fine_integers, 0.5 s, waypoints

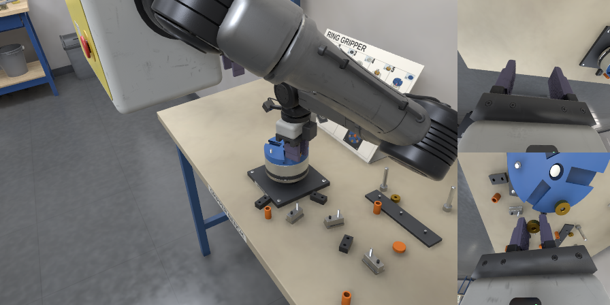R 303 -46 150, 0 0 -100, 95 32 0, 22. L 350 358 229, 0 0 -100, -6 -100 0, 60. Base. Camera -140 -662 698, 32 75 -58, 88 -46 -11
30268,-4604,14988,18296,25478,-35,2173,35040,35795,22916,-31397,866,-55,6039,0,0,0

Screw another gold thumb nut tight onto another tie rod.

32991,2605,18770,7364,30549,-16,0,35043,35806,22925,-31405,874,-64,6039,1,-10,3
